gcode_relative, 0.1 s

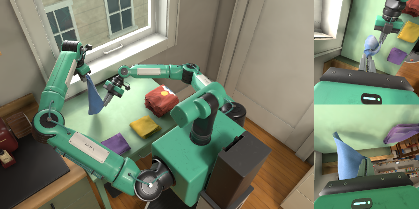R 648 93 897, -15 80 -57, -98 -19 0, 3. L 696 154 1083, 16 -11 -98, -97 -17 -14, 4. Base. Camera -249 470 1912, 51 -44 -74, -64 -77 1

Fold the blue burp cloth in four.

T1 G91 G1 X0.6 Y0.2 Z0.4 A0.0 B0.0 C0.0 S5.2
T2 G91 G1 X0.0 Y0.0 Z0.0 A0.0 B0.0 C0.0 S5.9
